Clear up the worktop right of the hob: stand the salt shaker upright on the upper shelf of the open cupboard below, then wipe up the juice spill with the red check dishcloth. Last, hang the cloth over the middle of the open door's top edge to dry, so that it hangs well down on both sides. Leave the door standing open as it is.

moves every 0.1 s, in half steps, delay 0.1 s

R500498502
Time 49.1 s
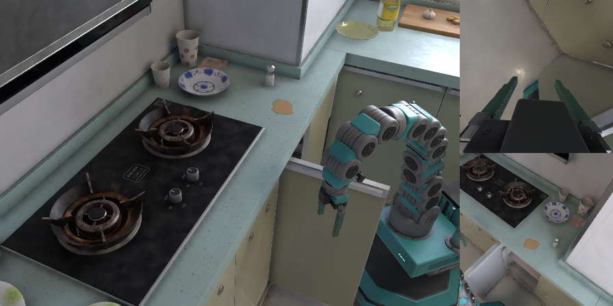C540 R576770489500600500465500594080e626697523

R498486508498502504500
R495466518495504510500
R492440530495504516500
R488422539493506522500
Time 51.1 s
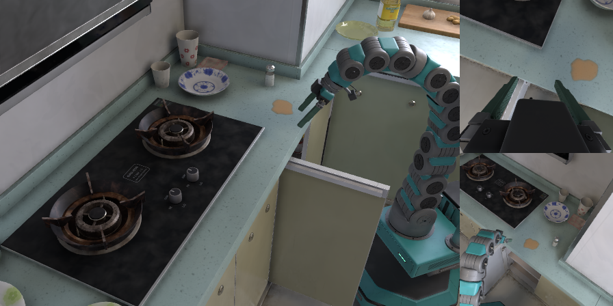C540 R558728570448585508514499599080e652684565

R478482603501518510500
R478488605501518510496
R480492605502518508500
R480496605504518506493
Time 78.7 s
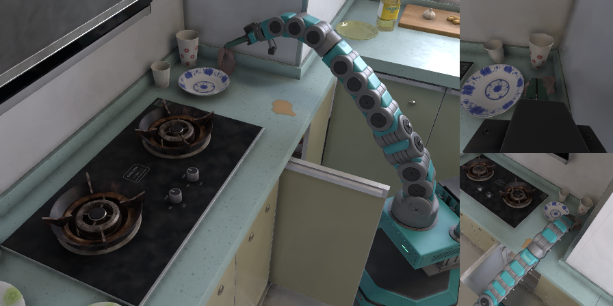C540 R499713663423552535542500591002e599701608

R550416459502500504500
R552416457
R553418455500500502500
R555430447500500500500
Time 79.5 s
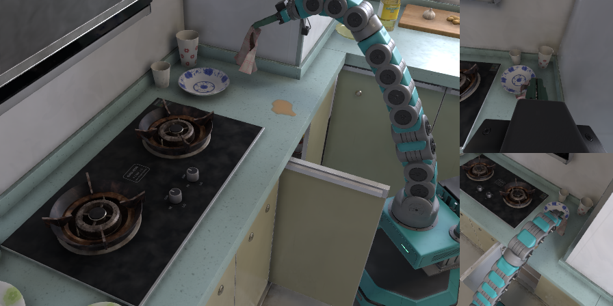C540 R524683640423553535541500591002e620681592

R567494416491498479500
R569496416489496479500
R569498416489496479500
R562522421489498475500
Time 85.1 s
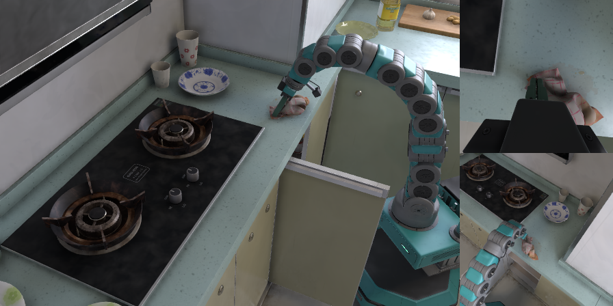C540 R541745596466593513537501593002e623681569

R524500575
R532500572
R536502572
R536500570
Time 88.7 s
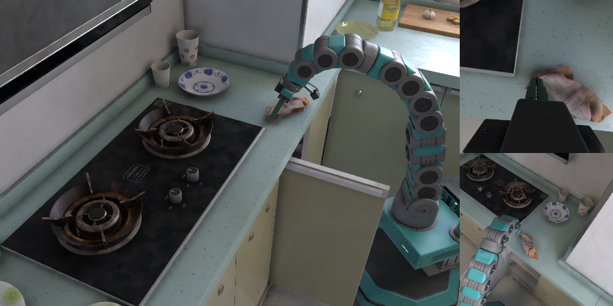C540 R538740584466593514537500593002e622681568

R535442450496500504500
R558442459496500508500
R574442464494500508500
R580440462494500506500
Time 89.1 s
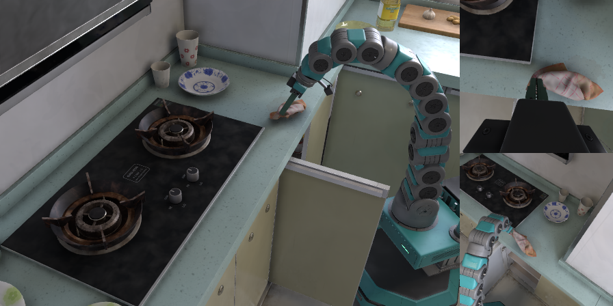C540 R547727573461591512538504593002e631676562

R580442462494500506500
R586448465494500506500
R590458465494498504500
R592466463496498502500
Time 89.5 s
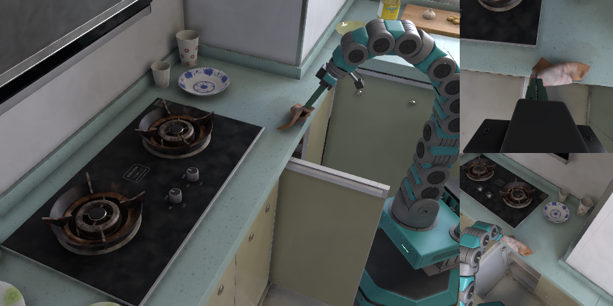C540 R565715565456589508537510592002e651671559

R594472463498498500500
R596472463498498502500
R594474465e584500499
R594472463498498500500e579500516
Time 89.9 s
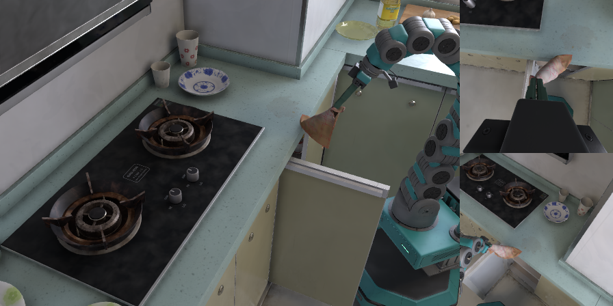C540 R587709556453588506536513593002e673670555

R588482467496498498500e567502524
R570502474496500496500e547506521
R539532484499502490500e517506511
R494562502499502484500e478504499
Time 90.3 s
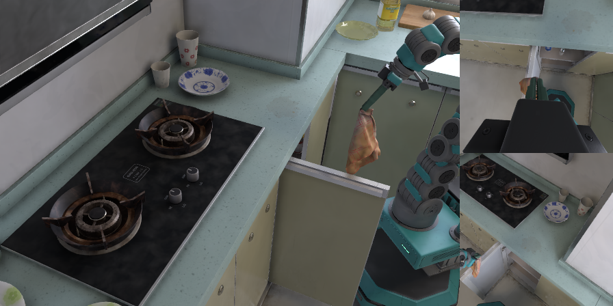C540 R604708549453588504535514593002e689671559

R461578514499502480500
R453576515501502482500
R459564514501502488500
R471544510500502492500
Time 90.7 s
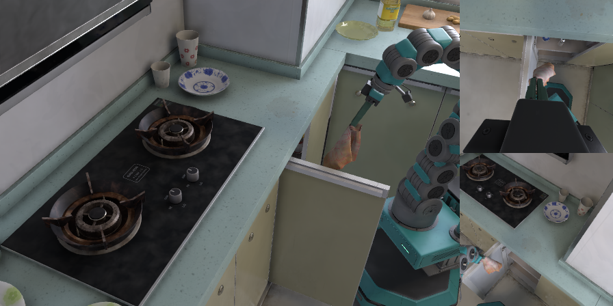C540 R597724551466594505538509592002e679672559

R484528507500502494500
R492514504
hold
hold
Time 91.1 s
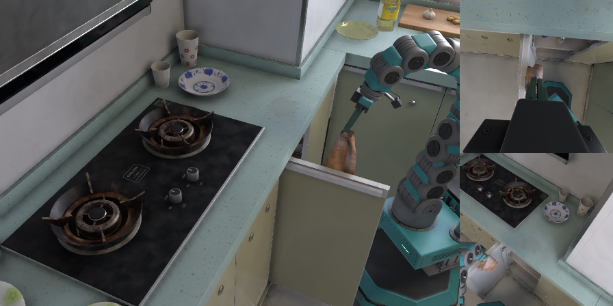C540 R594730553470595506540507591002e673673559

hold
hold
R498500502
hold
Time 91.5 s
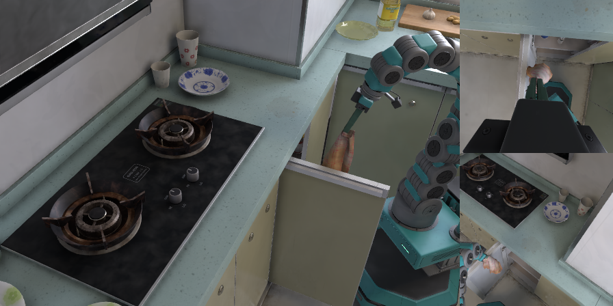C540 R594730553470595506540507591002e673673559

R498500502
hold
hold
hold
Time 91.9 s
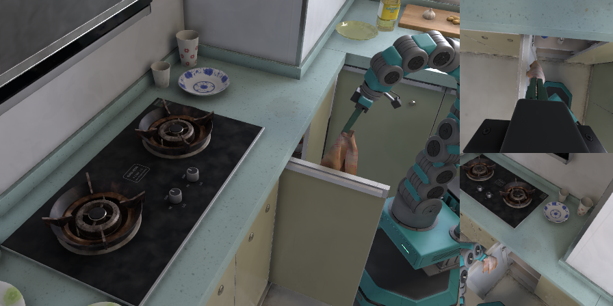C540 R594730553470595506540507591002e673673559

hold
hold
hold
hold
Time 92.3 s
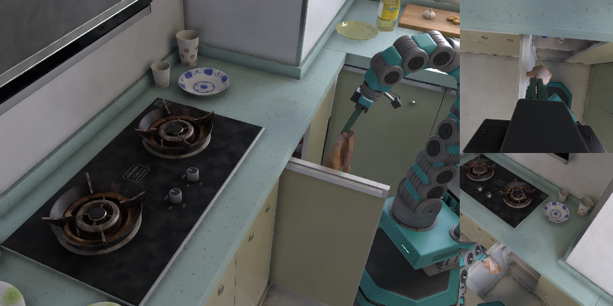C540 R594730553470595506540507591002e673673559

hold
hold
hold
hold
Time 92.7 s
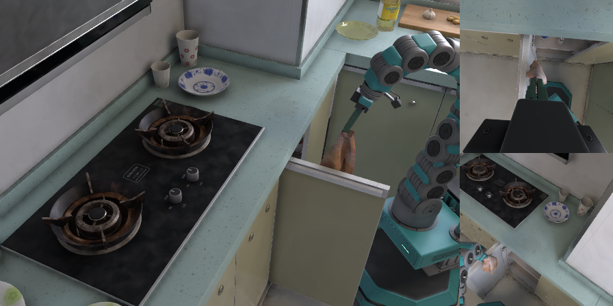C540 R594730553470595506540507591002e673673559

hold
hold
hold
hold
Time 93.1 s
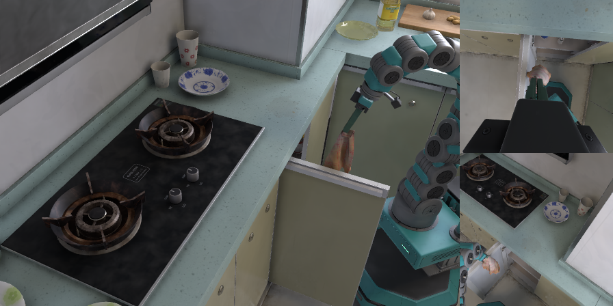C540 R594730553470595506540507591002e673673559

hold
hold
hold
hold
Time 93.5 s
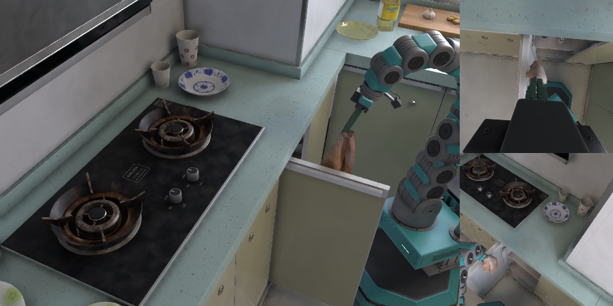C540 R594730553470595506540507591002e673673559

hold
hold
hold
hold
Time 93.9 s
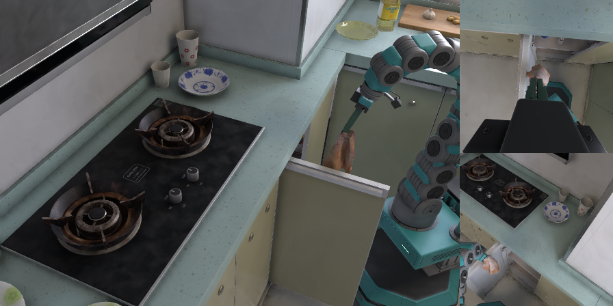C540 R594730553470595506540507591002e673673559

hold
hold
hold
hold
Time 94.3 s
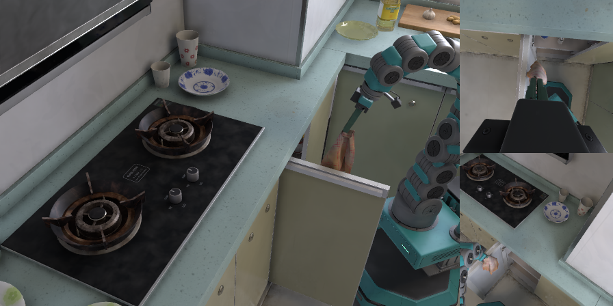C540 R594730553470595506540507591002e673673559

hold
hold
hold
hold
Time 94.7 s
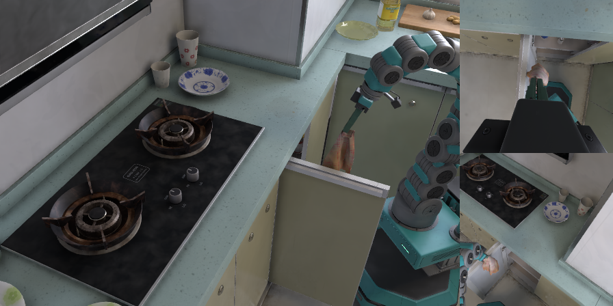C540 R594730553470595506540507591002e673673559

hold
hold
hold
hold
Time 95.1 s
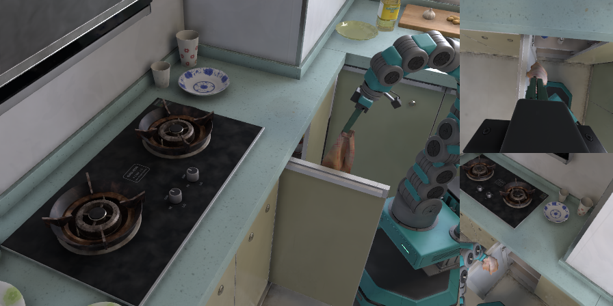C540 R594730553470595506540507591002e673673559

hold
hold
hold
hold
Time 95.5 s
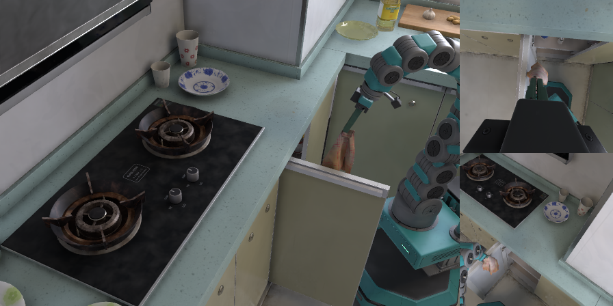C540 R594730553470595506540507591002e673673559

hold
hold
hold
hold
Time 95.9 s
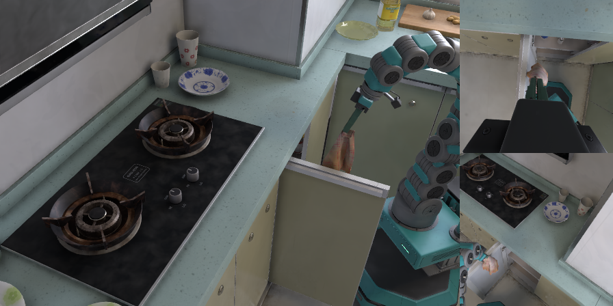C540 R594730553470595506540507591002e673673559

hold
hold
hold
hold
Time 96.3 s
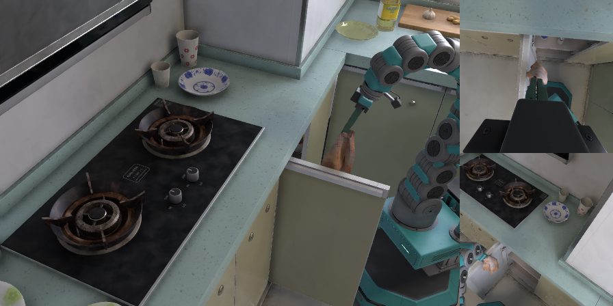C540 R594730553470595506540507591002e673673559

hold
hold
hold
hold
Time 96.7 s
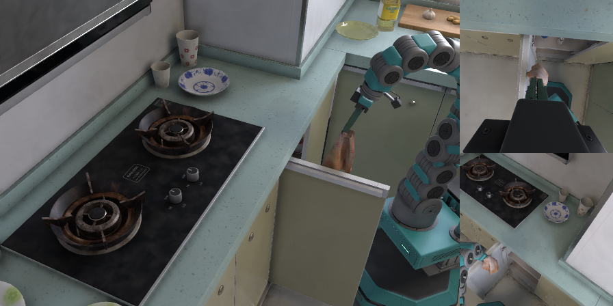C540 R594730553470595506540507591002e673673559

hold
hold
hold
hold
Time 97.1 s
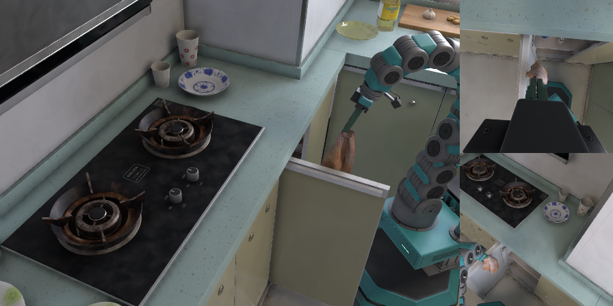C540 R594730553470595506540507591002e673673559

R489504479498498500500
R476508457494498502500
R467510438492498502500
R464510430492498502500
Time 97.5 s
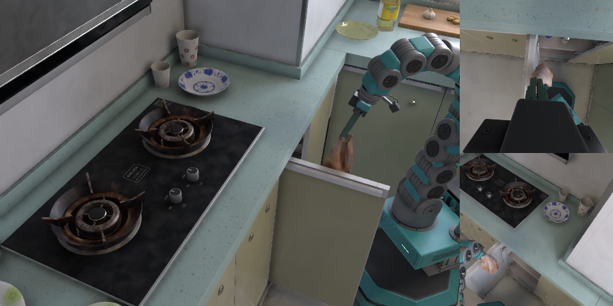C540 R590731546469595503539510592002e671673557

R464516426494498500500
R466520428492498500500
R468530432492498502500
R471544438494498502500
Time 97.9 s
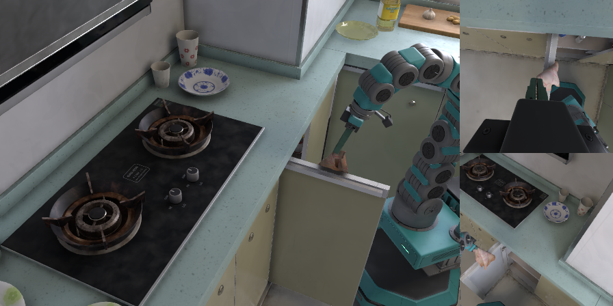C540 R583735530470595499538513592002e662674549

R473554444494500502500
R478562455
R484570465496498500500
R489574475
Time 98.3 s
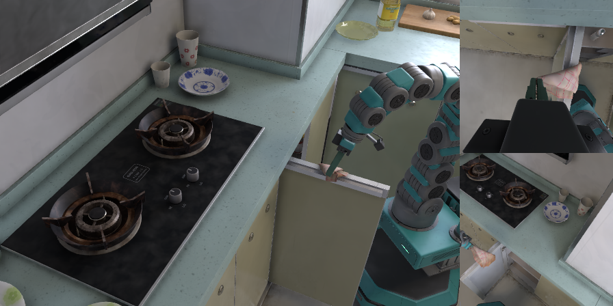C540 R577748518470595496538515591002e656677542

R495576488
R500580500498500502500
R507574514
R513564523
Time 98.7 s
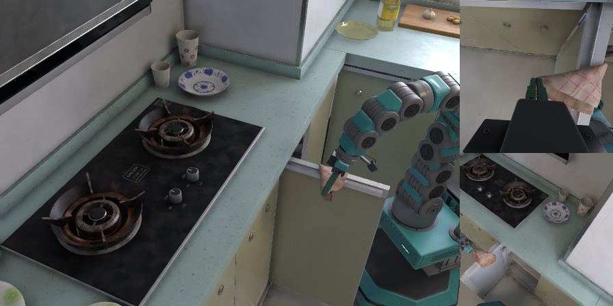C540 R576766516470595495537517591002e652682539

R513548525502500500500
R509532523
R505518514
hold
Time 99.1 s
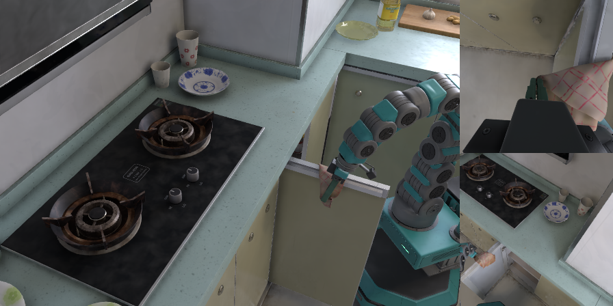C540 R578776520469595496537516591002e653686540

hold
hold
hold
hold
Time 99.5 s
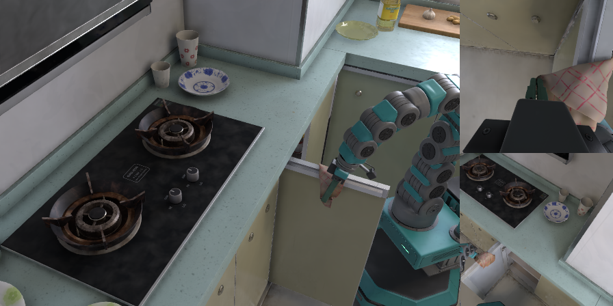C540 R578776520470595496537516591002e653686541

hold
R500500502500500500534
hold
hold
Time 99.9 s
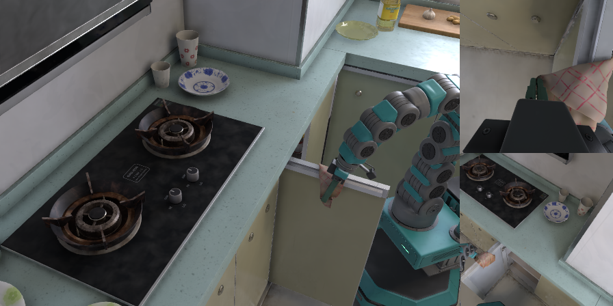C540 R578776521470595496537516591003e653686541

hold
hold
hold
hold
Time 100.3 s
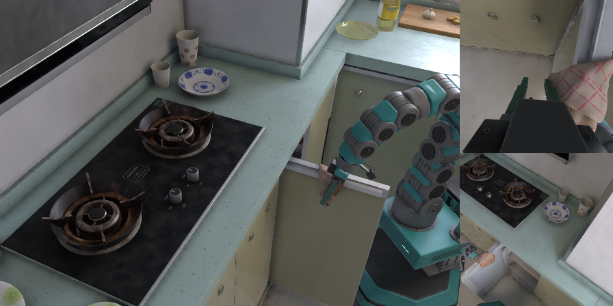C540 R578776521470595496537516591036e653686541

hold
R498494496
R491484481
R486468469500500500506
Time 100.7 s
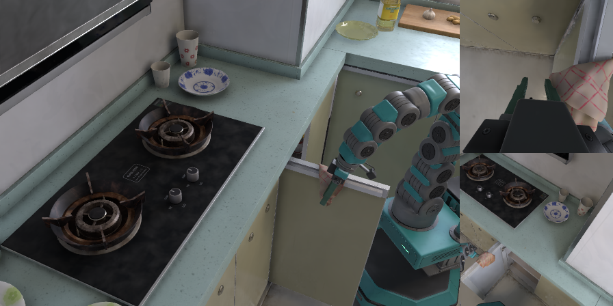C540 R578775519470595496537516591036e653686540

R484442467498500500500
R487416475498500502508
R496404494498500502500
R505402514498500500511
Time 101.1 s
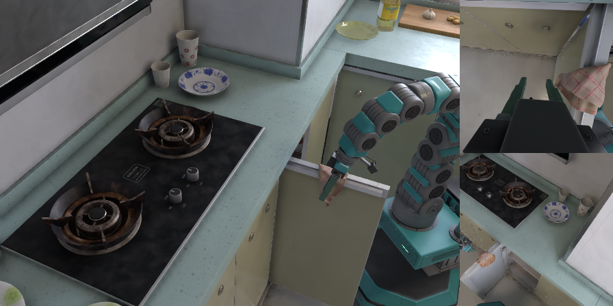C540 R575761513469595496537516591044e652682537

R518414541500502500500
R527428562502502500511
R534440576504502500500
R539454586506502500507
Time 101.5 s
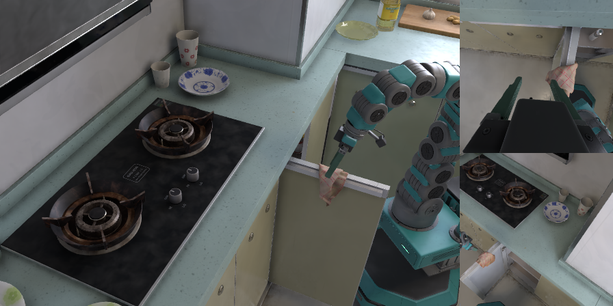C540 R579743523469595496538516591063e658677543

R543474593508502498500
R543488595510502499506e543496548
R543498597510502499500e545500547
R543504593510504497504e542504538
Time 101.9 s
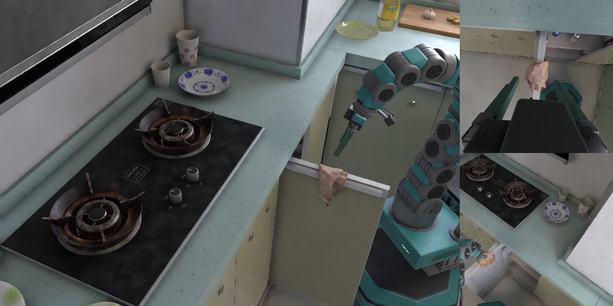C540 R589738543469595502539511591075e668675554

R539504584508504496500e536504530
R532502570508502498500e531504526
R523502553506502498500e521504519
R514502537504502498500e514502509
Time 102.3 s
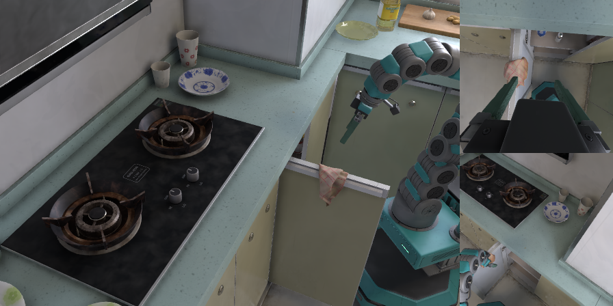C540 R597739559470595507540506591079e677676562

R507502518e506500502
hold
hold
hold
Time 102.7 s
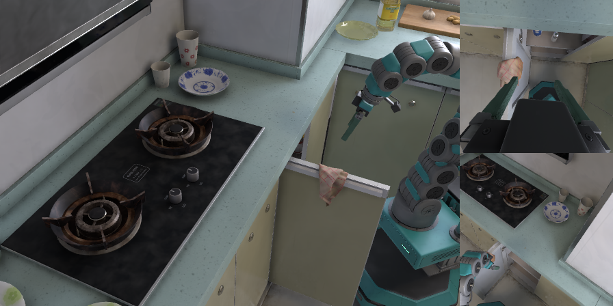C540 R598739562470595508541505591079e679676564

hold
hold
hold
hold
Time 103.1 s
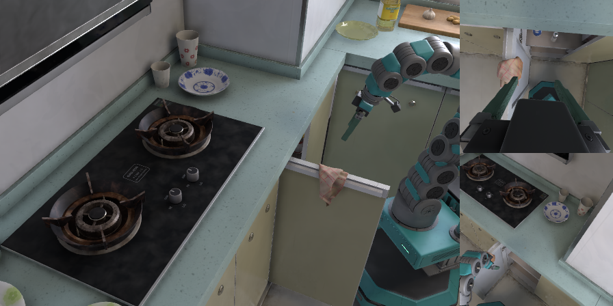C540 R598739562470595509541505591079e679676564

hold
hold
hold
hold
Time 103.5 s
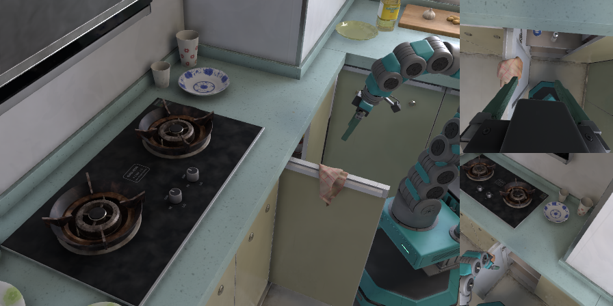C540 R598739562470595509541505591079e679676564

hold
hold
hold
hold
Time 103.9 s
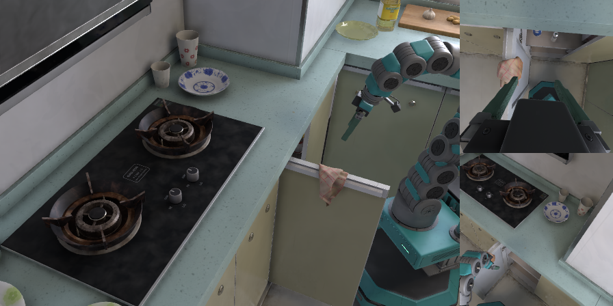C540 R598739562470595509541505591079e679676564

done
